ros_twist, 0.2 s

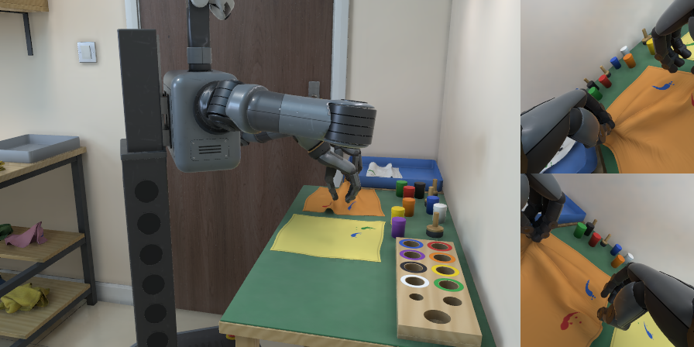R 415 -132 809, 2 -1 -100, 90 -43 3, 18, tips 16 30 123, 25 64 125, 6 64 125, -14 64 121. L 507 27 815, 2 -2 -100, -82 57 -3, 0, tips 16 -50 119, 24 -54 124, 6 -57 125, -13 -50 121. Base. Camera -150 -1302 1220, 26 93 -26, 96 -27 -1

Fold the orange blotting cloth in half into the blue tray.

right_twist: {linear: {x: 0.006, y: 0.000, z: -0.014}, angular: {x: 0.00, y: 0.00, z: 0.00}}
right_gripper: {position: 0.023}
right_thumb: {thumb_x: -0.001, thumb_y: -0.009, thumb_z: -0.002}
right_index: {index_x: 0.001, index_y: 0.003, index_z: -0.005}
right_middle: {middle_x: 0.000, middle_y: 0.003, middle_z: -0.005}
right_ring: {ring_x: 0.003, ring_y: 0.003, ring_z: 0.000}
left_twist: {linear: {x: 0.000, y: 0.000, z: 0.000}, angular: {x: 0.00, y: 0.00, z: 0.00}}
left_gripper: {position: 0.000}
left_thumb: {thumb_x: 0.000, thumb_y: 0.000, thumb_z: 0.000}
left_index: {index_x: 0.000, index_y: 0.000, index_z: 0.000}
left_middle: {middle_x: 0.000, middle_y: 0.000, middle_z: 0.000}
left_ring: {ring_x: 0.000, ring_y: 0.000, ring_z: 0.000}
cmd_vel: {linear: {x: 0.000, y: 0.000}, angular: {z: 0.00}}
